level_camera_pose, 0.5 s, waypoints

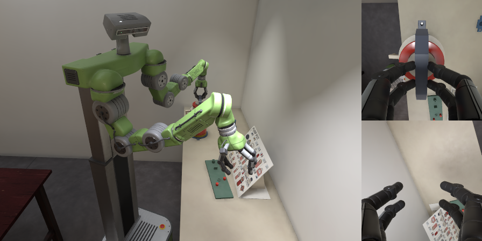R 227 559 645, 37 91 -16, -82 41 40, 64, tips 19 -40 146, 18 40 146, -18 40 146, -18 -40 146. L 171 743 1698, 0 100 2, 100 0 -6, 16, tips 18 15 146, 18 -17 146, -18 -16 146, -18 16 146. Base. Camera 1086, 1 49 87, 100 -2 0
R557640411537591484418541540064t500500500i500500500m500500500r500500500 L543686675500600502600500494016t500500500i500500500m500500500r500500500 B500500500

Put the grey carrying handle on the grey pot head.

Rr500499500 L543686674500600502600500494025t500506500i500494500m500494500r500506500
